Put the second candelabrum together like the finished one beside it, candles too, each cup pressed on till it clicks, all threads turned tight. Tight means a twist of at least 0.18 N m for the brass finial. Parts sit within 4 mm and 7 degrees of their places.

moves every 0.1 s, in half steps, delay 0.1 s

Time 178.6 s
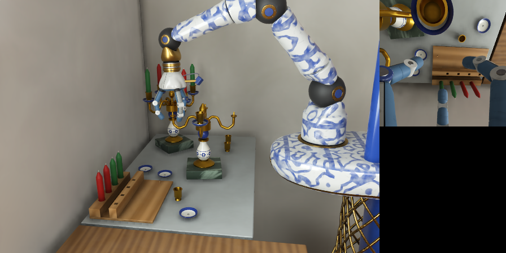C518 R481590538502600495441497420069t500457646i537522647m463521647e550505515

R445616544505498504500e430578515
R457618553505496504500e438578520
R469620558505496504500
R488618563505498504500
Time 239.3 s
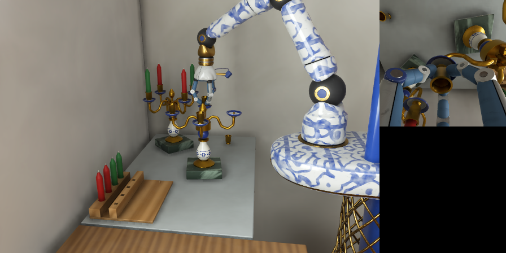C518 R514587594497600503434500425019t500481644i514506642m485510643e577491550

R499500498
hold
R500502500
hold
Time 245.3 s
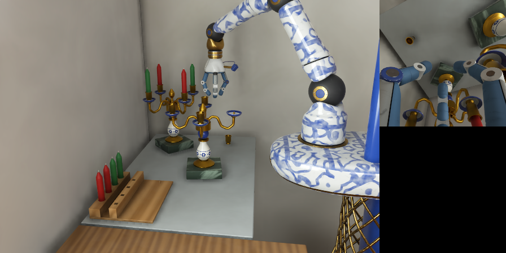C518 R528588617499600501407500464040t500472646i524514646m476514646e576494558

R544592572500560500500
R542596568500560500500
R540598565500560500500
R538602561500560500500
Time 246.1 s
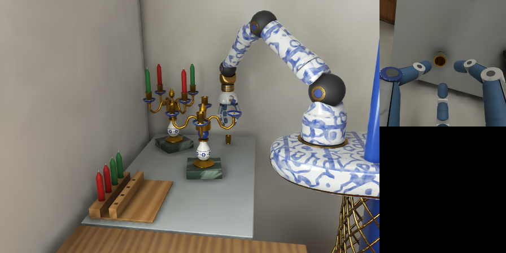C518 R543629641501600499408501540041t500471647i525514647m475514647e567517581

R504534507
hold
hold
hold
R498526497502500499500
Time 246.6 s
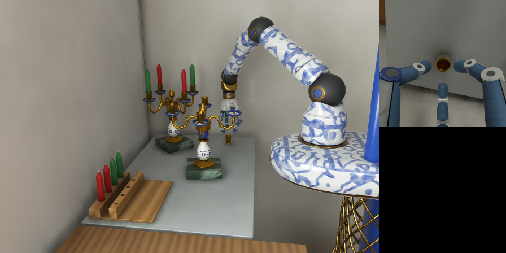C518 R544633642500600500409500542041t500471647i525514647m475514647e567519582

R499552494
R499556494
R499540498
R500522500
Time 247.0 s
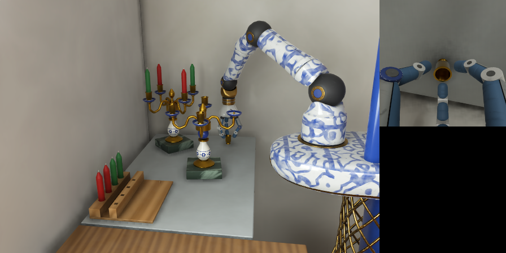C518 R544642641500600500409500542041t500471647i525514647m475514647e564524585

hold
hold
hold
Rt500505500i496497500m504498500
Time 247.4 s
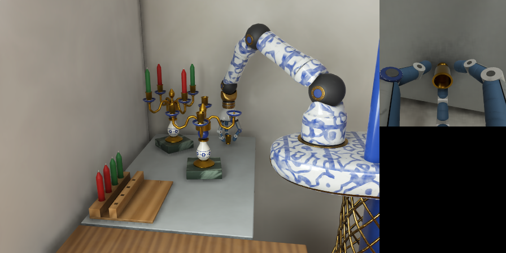C518 R544644641500600501409500542041t500471647i525514647m475514647e564525585

hold
Rt500505500i495497500m504498500
Rt500505500i495498500m504497500
Rt500505500i495498500m504497500
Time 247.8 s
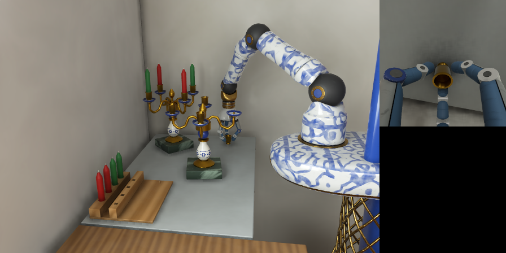C518 R544644641500600501409500542030t500478647i520511647m479512647e564525585

Rt500505500i495497500m505497500
Rt500501500i495497500m501500500
Rt500505498i493496497m508496497
Rt500517491i480488487m521488487
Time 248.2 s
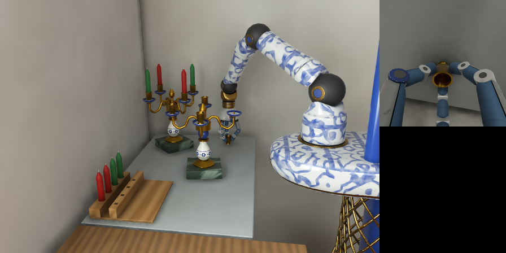C518 R544644641500600501409500542024t500480647i516510647m481511647e564525585

Rt500522488i475485482m527484482
R501486497i475486483
R500462493i476487484m525485484
R499436475m524485484
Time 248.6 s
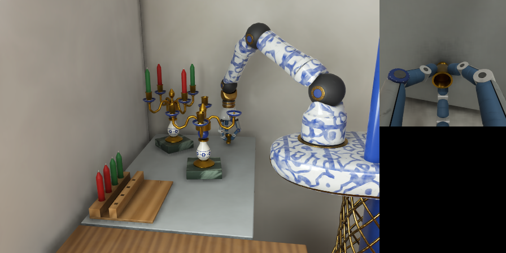C518 R544641640500600501409500542021t500482646i515509646m483510646e565522584

R499414450t500520490
R497400428498498501500t500521489i474486483m526484483
R497396416498498501500t500524487i471484479m529482480
R497398411498496501500t500526485i469483476m532480476
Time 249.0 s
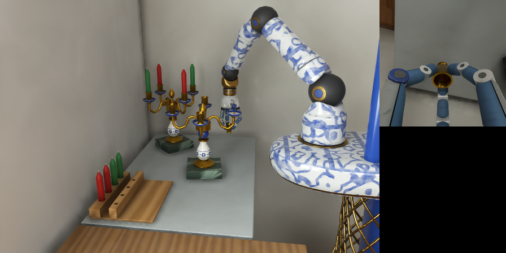C518 R543622627499600501409499541021t500482646i515509646m483510646e569505570

R497400407t500527483i467482473m533479474
R496404403498496501500
R498406402i468482474
R497408400498496501500
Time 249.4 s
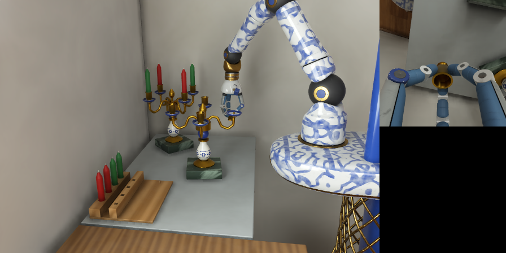C518 R543601608498600501408497539020t500482645i515509646m483510646e580490552

R498410397
R498414393498496501500
R497418391
R496426389498498501500
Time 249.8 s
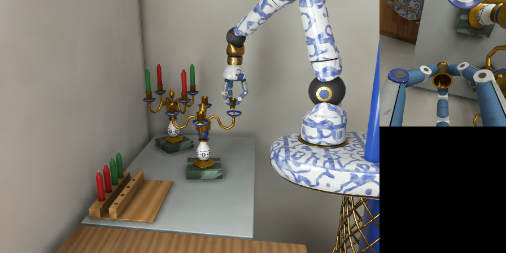C518 R542584586496600502407496537020t500482645i515509646m483510646e596482536

R495436385498498501500
R497458395
R498484420497498499500
R497500451
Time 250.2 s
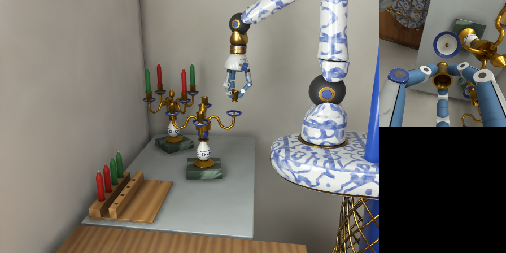C518 R541575566495600502407495536020t500482645i515509646m483510646e610481528

R499504478
hold
hold
hold
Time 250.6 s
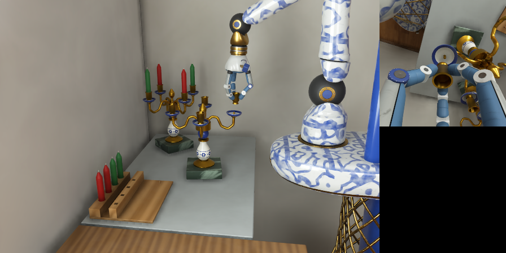C518 R541575563496600501407496536020t500482645i515509646m483510646e610481527

R496512493t500534477i461477462m540475462
R492524486503500501500t500535475i459476459m542474459
R493528488t500535474i459476458m542474458
R497522495
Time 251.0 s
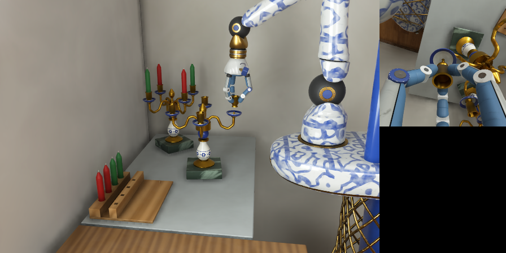C518 R540579561496600502407495536020t500483645i515509646m483510646e609481528

R500516500
R501512502
R498512501
R498512501
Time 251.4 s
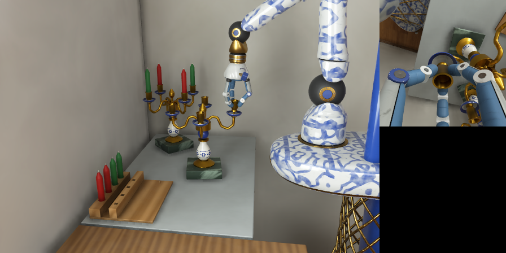C518 R540582561495600502407495536020t500483645i514509646m483510646e607481528

R500518500
R500524500
R498538501
R497550502m543476458
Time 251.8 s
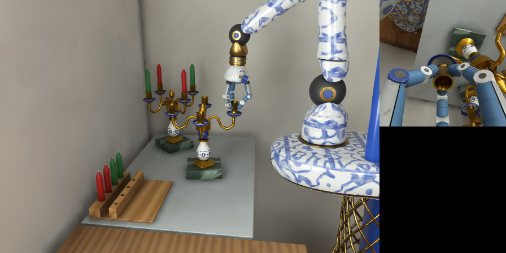C518 R540586561495600502407495535019t500484644i513511645m481507645e605481529

R498538501
Ri466471462m547484459
R501496502t500523484i480463470m532500477
R502486503t500518488i488461476m530506483
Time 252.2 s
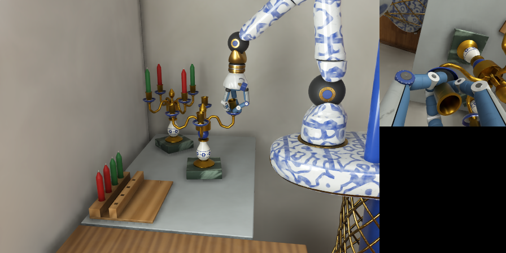C518 R539590561495600502407495535015t500508629i491516636m497480629e603481530

R501486502t500508498i482468472m527506485
Rt500510496i479466470m532504478
Rt500513494i478465467m535503474
Rt500514492i477463465m536502472
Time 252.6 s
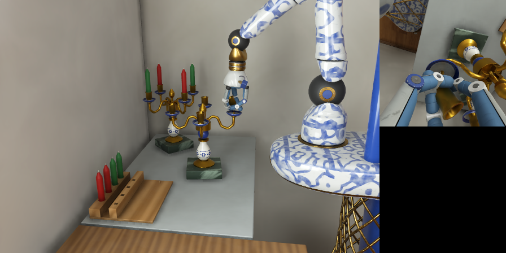C518 R539588561495600502407495536019t500511633i489517638m497479634e604481529

R502494499505500497500t500515490i476462462m537502472
R506470494525502479500t500515488i476462460m535503473
R510448494543504463500t500514488i476462460m533504475
R505456497537504472500t500515487i476461459m533504474
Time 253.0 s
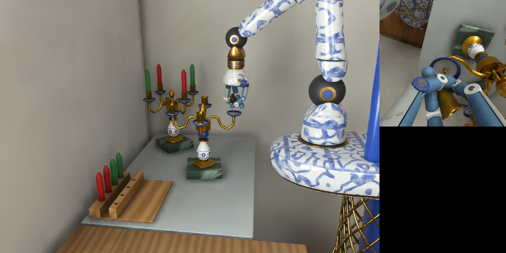C518 R541583561509598517407502537025t500515635i484516639m502476632e603481528

R500480500518502487500t500516485i477461458m534504472
R501498502t500517484i477461457
R500506500t500518483i477461456m535504471
R500510500t500518482m534504471
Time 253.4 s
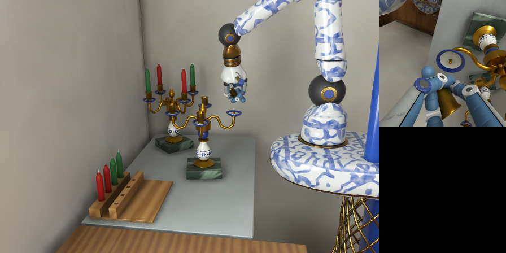C518 R541581561514596525407504538026t500515637i484516640m503475632e602481528

R500506500
Rt500518481
hold
R499488491m532505473
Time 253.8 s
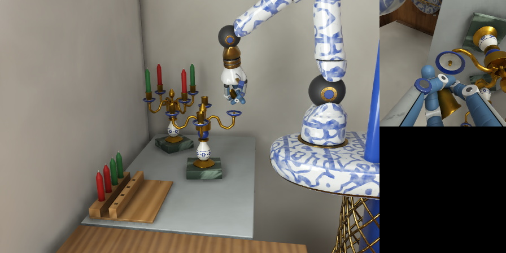C518 R541582561514596525407504538027t500515637i484517640m504474632e601481528

R497472479500498500500
R499472454496488498500
R500484433494474494500
R498506425490458492500
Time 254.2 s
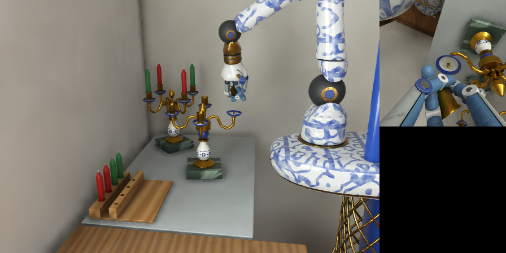C518 R541577552514596524405506529027t500515638i484516640m504474632e605481527

R492524426487442489500
R487538434484434488500
R484544440484432488500
R481548444485432490500
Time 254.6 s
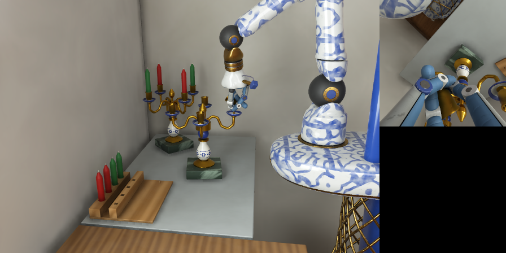C518 R538584538512597520402515484027t500515637i483516640m504474632e601481526

R480550447486432492500
R478552450484432493500
R475552452484432493500
R474554455487432494500
